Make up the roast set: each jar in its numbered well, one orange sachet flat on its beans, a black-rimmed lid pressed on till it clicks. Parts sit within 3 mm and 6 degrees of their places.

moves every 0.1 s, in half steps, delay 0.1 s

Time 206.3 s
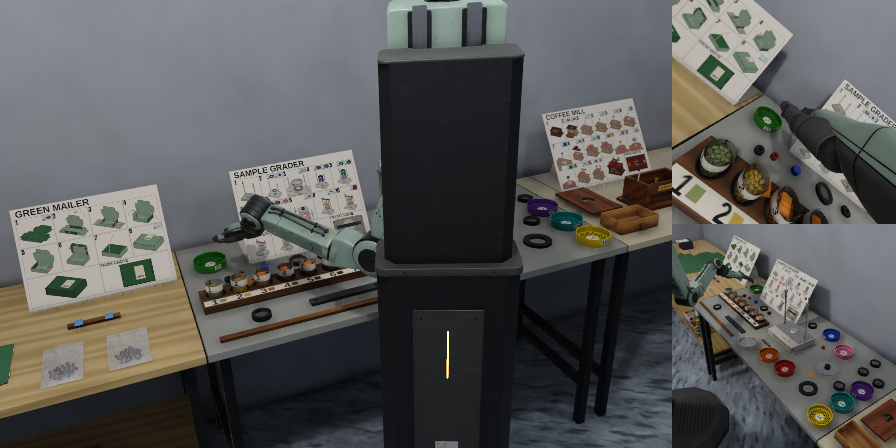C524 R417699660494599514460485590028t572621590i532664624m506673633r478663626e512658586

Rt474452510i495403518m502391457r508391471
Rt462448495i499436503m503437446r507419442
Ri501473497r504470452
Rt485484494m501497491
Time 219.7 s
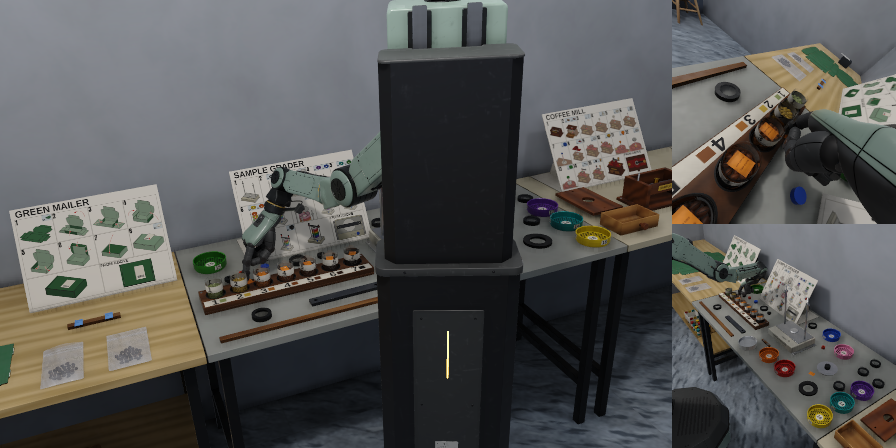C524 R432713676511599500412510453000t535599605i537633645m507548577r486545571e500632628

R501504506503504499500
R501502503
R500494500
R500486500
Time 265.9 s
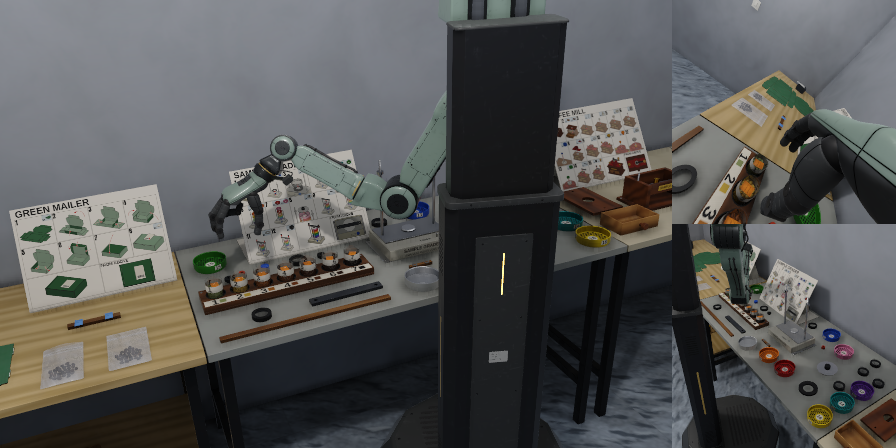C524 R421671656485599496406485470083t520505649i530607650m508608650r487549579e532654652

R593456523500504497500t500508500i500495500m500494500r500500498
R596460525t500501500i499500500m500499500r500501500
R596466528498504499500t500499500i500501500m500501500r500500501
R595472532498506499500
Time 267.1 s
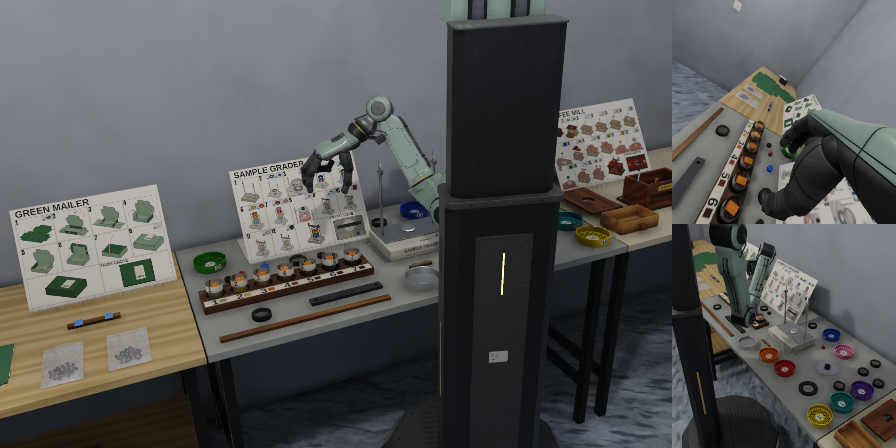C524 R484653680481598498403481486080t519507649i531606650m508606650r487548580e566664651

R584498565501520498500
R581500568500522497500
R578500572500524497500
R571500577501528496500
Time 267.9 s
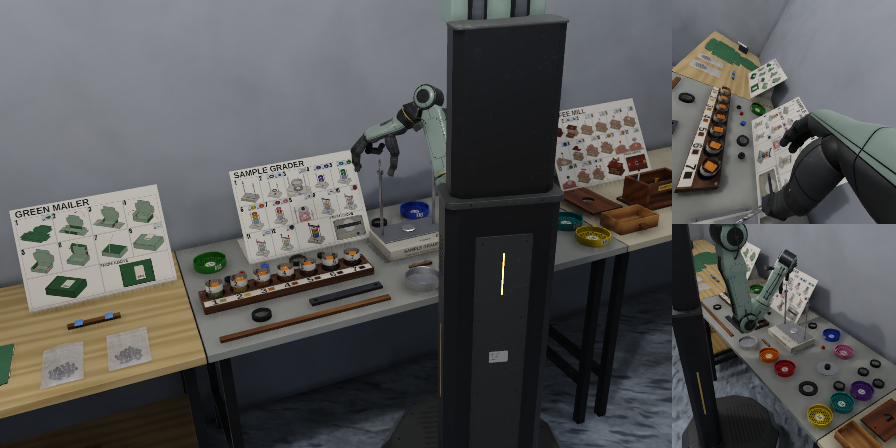C524 R518652711483599503404483523080t519507649i531606650m508606650r487548580e574665652

R543502580499536494500
R537504578499538494500
R533506577501538493500
R528512576498536493500
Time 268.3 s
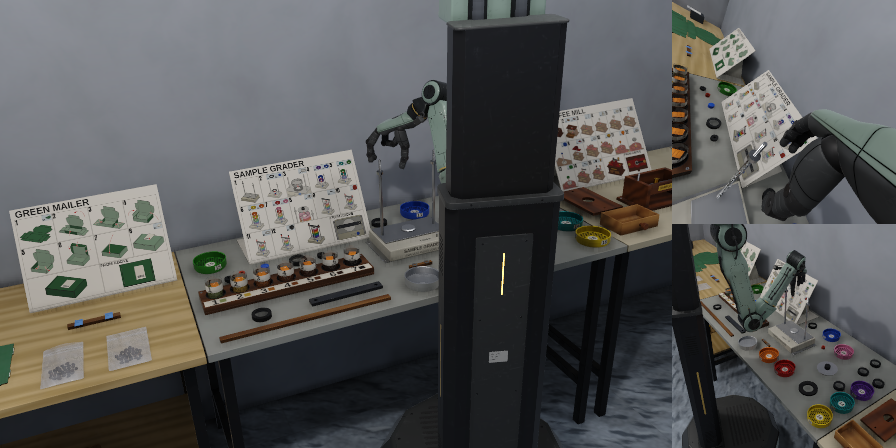C524 R528653728488599505414487549080t519507649i531606650m508606650r487548580e574664658

R522516573498536493500
R518524572498538493500
R512534573498536496500
R504548571498536496500
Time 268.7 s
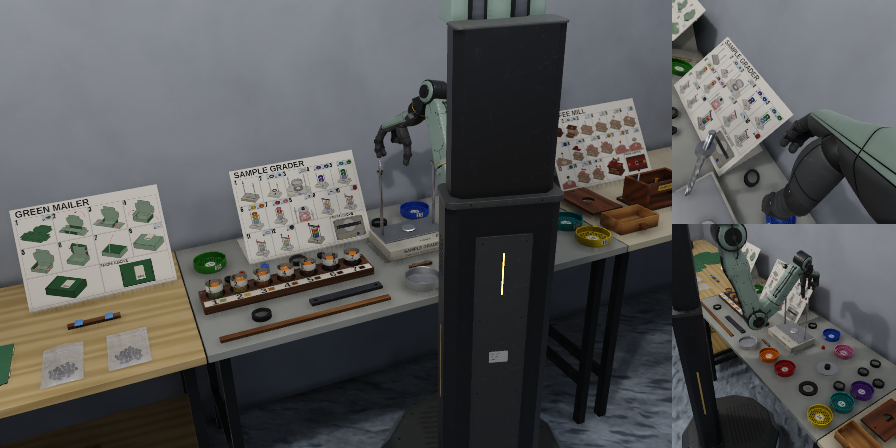C524 R534657746494600505433493574080t519507649i531606650m508606650r487548580e573662665

R495564566497534495500
R485580558497528495500
R474592544498520496500
R470598527500514497500
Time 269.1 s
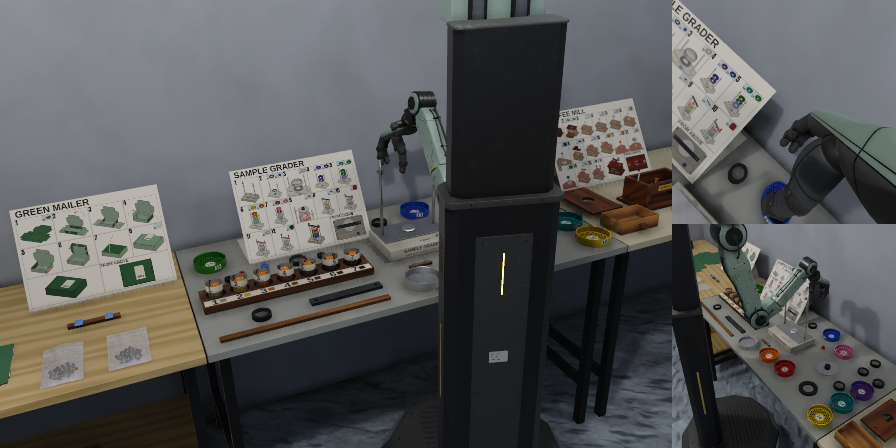C524 R533670759498600502450498587080t519506649i531606650m508606650r487548580e571662665

R466600513
R463596503
R464586499500498500500
R470572496500496500500
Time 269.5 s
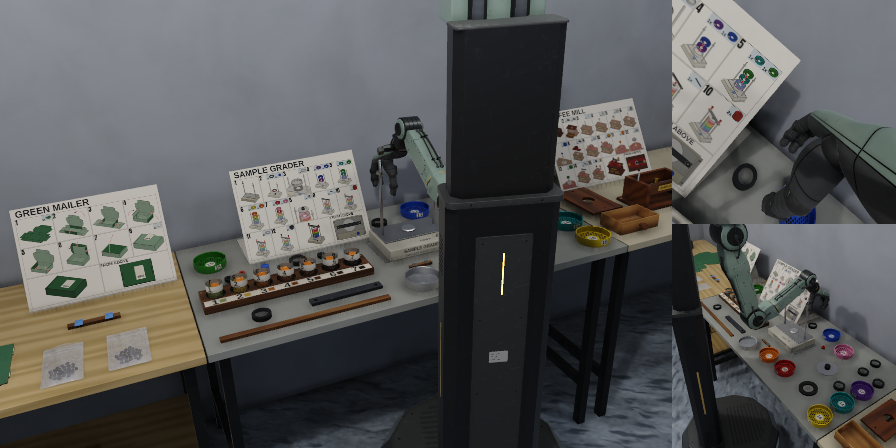C524 R526691762500600501456499590080t519506649i531606650m508606650r487548580e571663661

R478552495
R487532494502498501500
R494514498
hold
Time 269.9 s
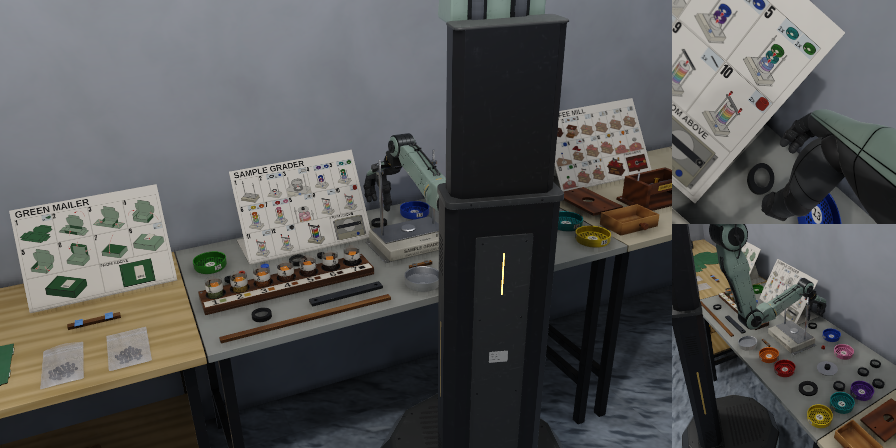C524 R521703761500600500454500589080t519506649i531606650m508606650r487548580e570663659

hold
R500524500t500502500i500499500m500499500
R498546499t500505500i500496500m500495500
R498556499t500506500
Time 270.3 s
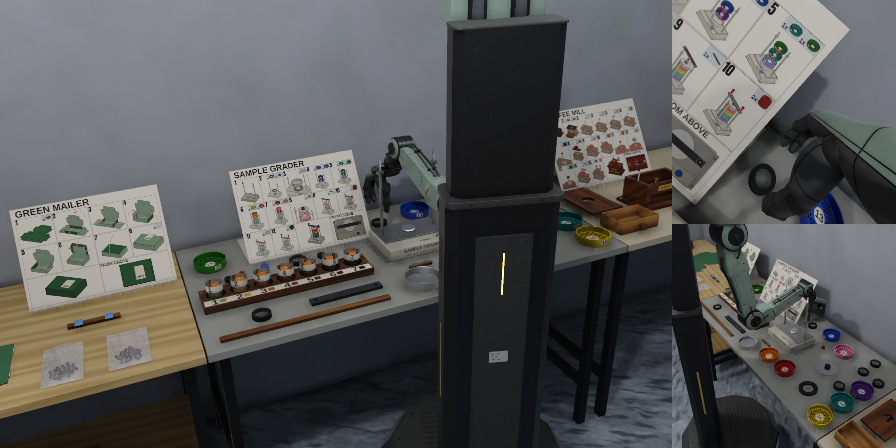C524 R520705761500600500454500589080t519507649i531606650m508606650r487548580e571664658

R500552500t500505500i500496500m500495500
R500542500t500505500i500496500m500495500
R500530500t500504500i500496500m500495500
R500518500t500504500i500495500m500495500
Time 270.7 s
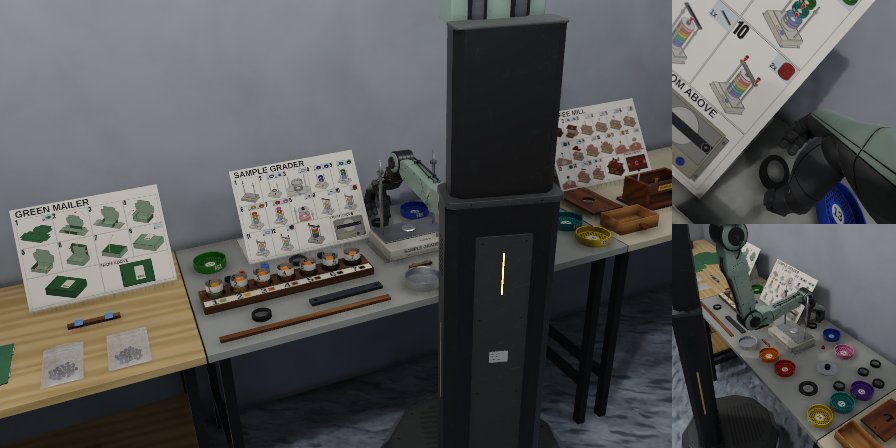C524 R520717761500600500454500589067t520513649i531601650m508599650r487548580e571664657

R500510500t500504500i500495500m500495500
R500506500t500504500i500495500m500495500
Rt500504500i500495500m500495500
Ri500495500m500495500
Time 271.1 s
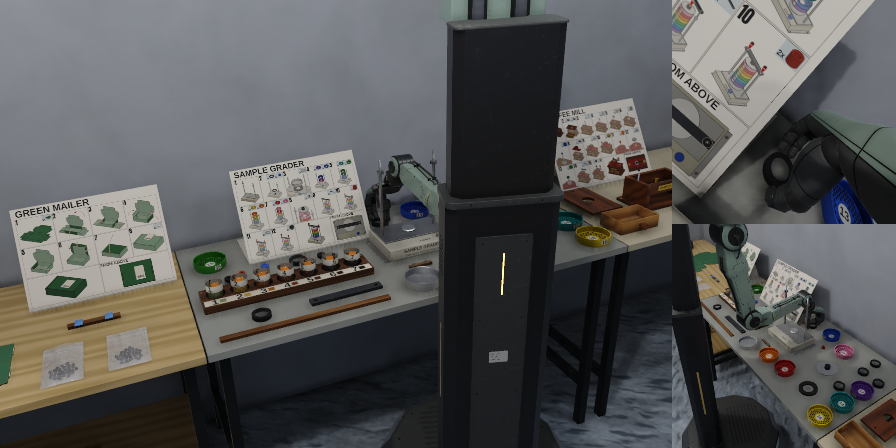C524 R520719761500600500454499589057t520517649i531595650m508593650r487548580e571664657

Rt500504500i500494500m500495500
Rt500505500i500494500m500495500
Rt500501500i500494500m500499500
Ri500494500
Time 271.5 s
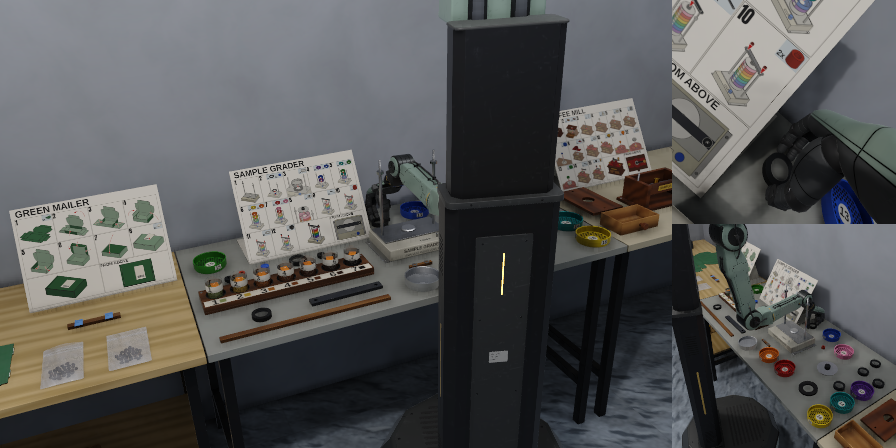C524 R520719761500600500454500589050t520519649i531588650m508587650r487548580e571664657

Rt500506499i499497499m500497499r500500499
Rt501513498i499495498m500494498r500500497
Rt501518497i499493498m500492498r500500496
R501498498r500500496
R500476500500502500500t501517498r500500496
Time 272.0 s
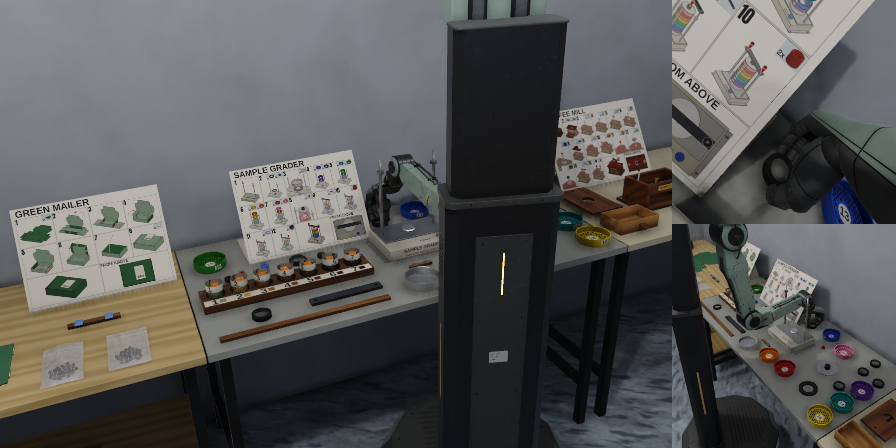C524 R520719761500600500454500589047t520520648i531586650m508586650r487548576e571664657

R500450500500508500500i499492499r500500497
R501422496498514499500r500501497
R501404490495520496500m500492498r500501497
R501398483493524496500
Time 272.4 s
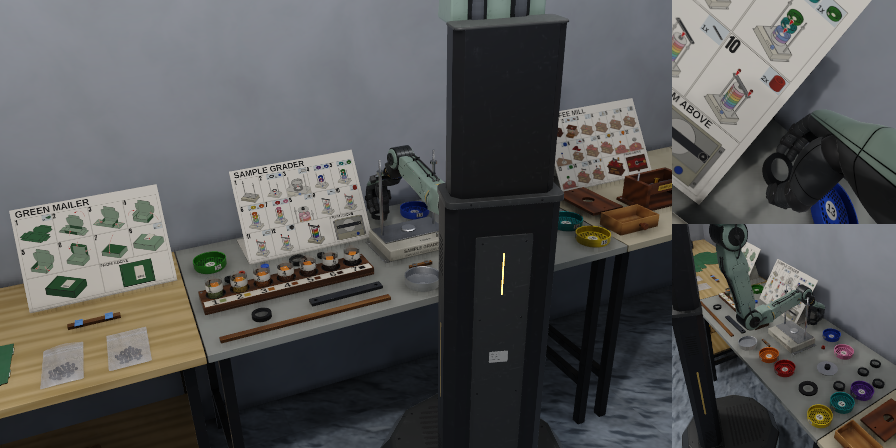C524 R520709761500600500459500591047t520520649i531586650m508586650r487548573e571664657

R502400473491522498500r500501497
R499404457490520497500
R492412444488518495500
R479430431485512496500r500502498
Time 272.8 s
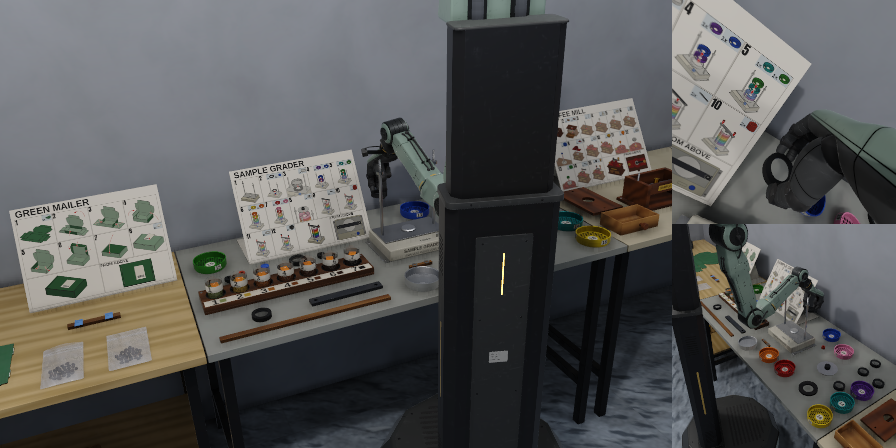C524 R521687754501600495475505597046t520520649i531586650m508586650r487550569e568663659

R464448421485506496500
R448468418490502497500
R434482419493498499500
R426494423494494501500
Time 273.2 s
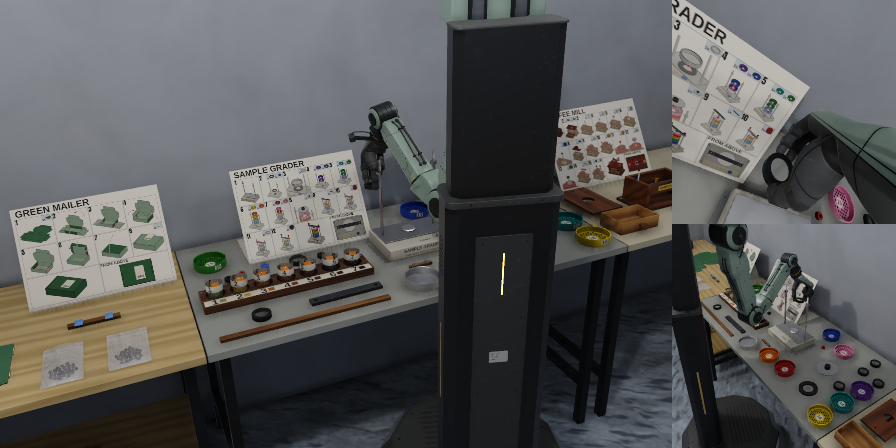C524 R513675737503599487482513597046t520520649i531586650m508586650r487552567e564663659

R420502428496494499500
R416508432498492499500
R413512436500492500500
R413516436502492501500
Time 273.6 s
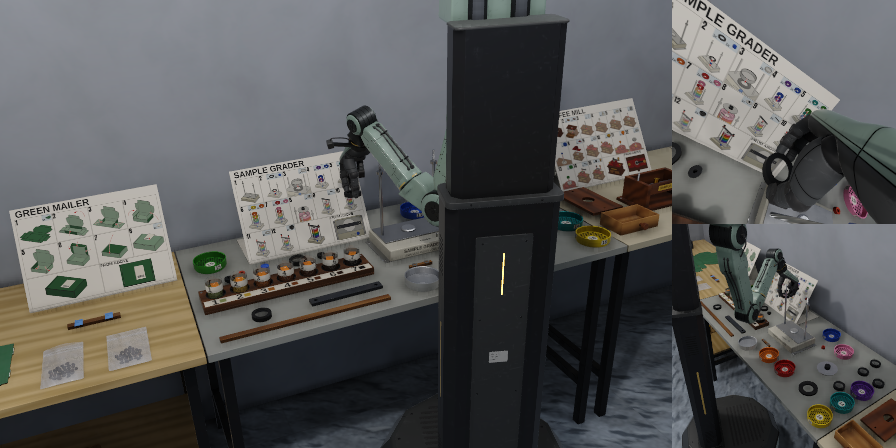C524 R496675721504599486477514596046t520520649i531586650m508586650r487552567e559663656

R413518438502490501500
R413518438502490504500
R413520438502492504500
R415522440505490504500
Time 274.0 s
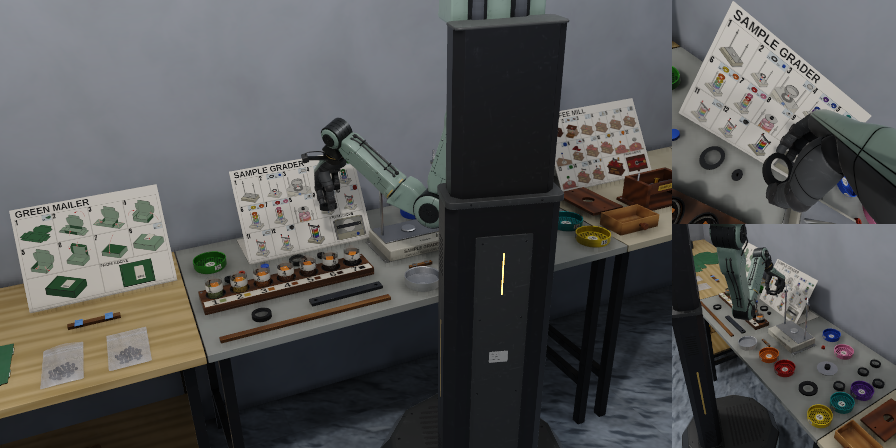C524 R477679707504599488471512595046t520520649i531586650m508586650r487552567e553662653

R416522438505490504500
R417524434505490504500
R421526432505490504500
R424524429506492505500
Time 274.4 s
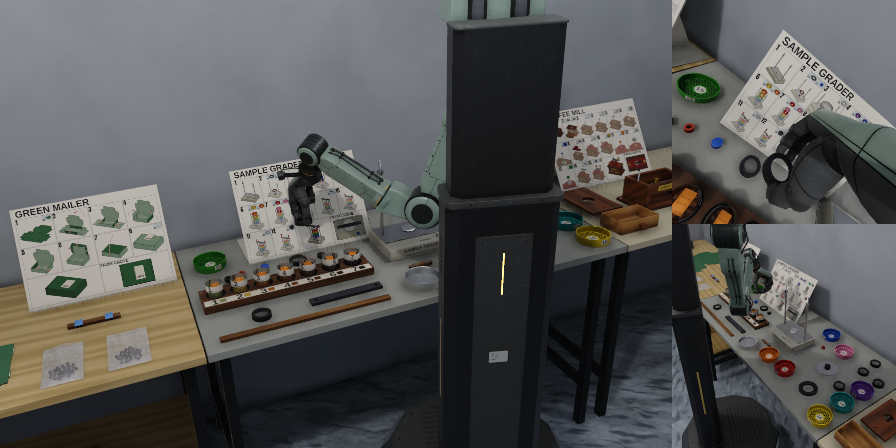C524 R458684693504600492464508593046t520520649i531586650m508586650r487552567e546660649

R429526426506492505500
R433528421506490505500
R439530420505492504500
R445528426505494504500
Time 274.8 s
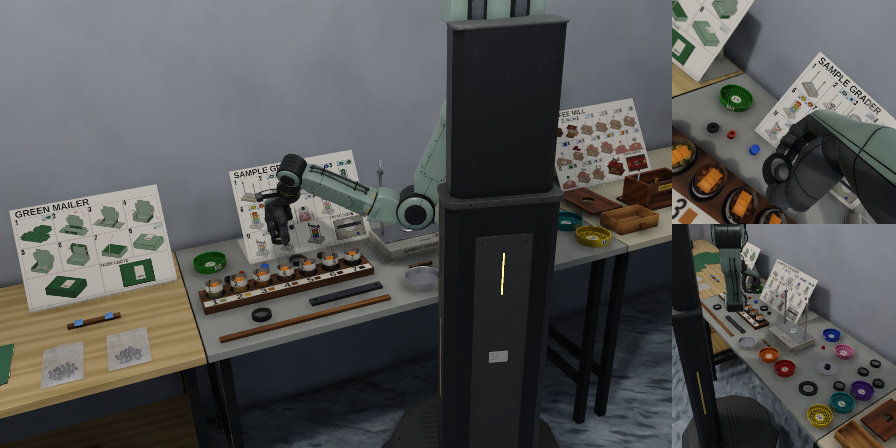C524 R440691674502600498457502590046t520520649i531586650m508586650r487552567e537657642

R453526435503494503500
R464518452502494504500
R479514469500496503500
R490506487
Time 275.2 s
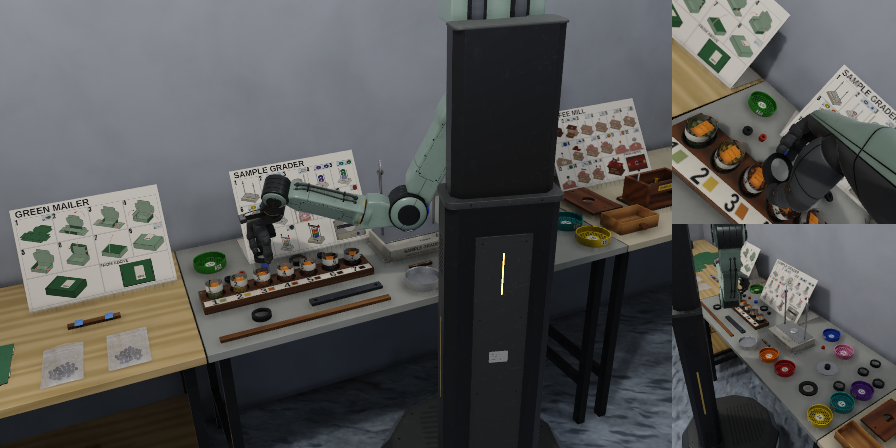C524 R431696663500600501454499589046t520520649i531586650m508586650r487552567e533655639

R497500497
hold
hold
R502514501
